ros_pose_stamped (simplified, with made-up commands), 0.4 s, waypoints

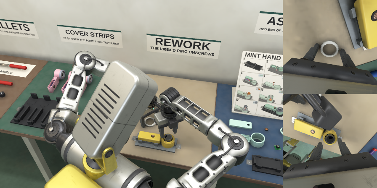R 391 -15 86, 0 0 -100, 88 -48 0, 50. L 443 127 13, 0 1 -100, -96 28 0, 70. Base. Camera -225 -417 1004, 55 48 -69, 63 -78 -4
right_pose: {position: {x: 0.3908, y: -0.0152, z: 0.0864}, orientation: {x: -0.861, y: -0.508, z: 0.001, w: 0.001}}
right_gripper: {position: 0.0496}
left_pose: {position: {x: 0.4435, y: 0.1271, z: 0.0128}, orientation: {x: -0.599, y: 0.800, z: 0.002, w: 0.002}}
left_gripper: {position: 0.0699}
base: {forward: 0.0000, left: 0.0000, turn_left: 0.000}

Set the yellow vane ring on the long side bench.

right_pose: {position: {x: 0.3909, y: -0.0152, z: 0.0864}, orientation: {x: -0.861, y: -0.508, z: 0.001, w: 0.001}}
left_pose: {position: {x: 0.4436, y: 0.1263, z: 0.0359}, orientation: {x: -0.599, y: 0.800, z: 0.002, w: 0.002}}
base: {forward: -0.0002, left: 0.0000, turn_left: 0.000}
